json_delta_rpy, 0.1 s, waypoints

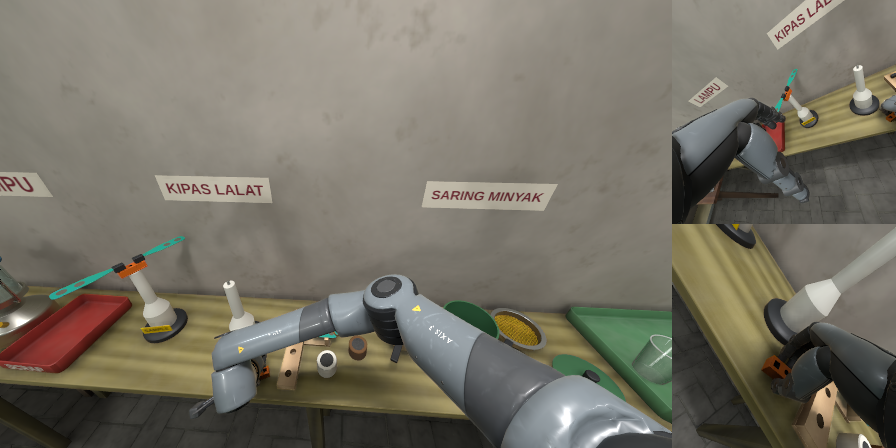R 512 106 18, 6 -14 -99, 100 7 5, 24, tips 17 27 123, 25 68 124, 6 68 124, -13 41 66. L 406 430 453, 0 0 -100, -100 0 0, 96, tips 17 13 122, 29 -106 123, 6 -107 125, -18 -107 121. Base. Camera 137 -24 696, 83 -23 -51, -26 -96 0

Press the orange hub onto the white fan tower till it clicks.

{"right": {"position": {"x": -0.2, "y": -0.8, "z": -3.2}, "rotation": {"roll": 0.7, "pitch": 0.1, "yaw": 0.1}, "grip": 0.21, "thumb": {"thumb_x": 0.0, "thumb_y": 2.5, "thumb_z": 0.0}, "index": {"index_x": 0.0, "index_y": -3.1, "index_z": 0.0}, "middle": {"middle_x": 0.0, "middle_y": -3.1, "middle_z": 0.0}, "ring": {"ring_x": 0.1, "ring_y": 0.1, "ring_z": 0.3}}, "left": {"position": {"x": 0.5, "y": -0.1, "z": -0.1}}}
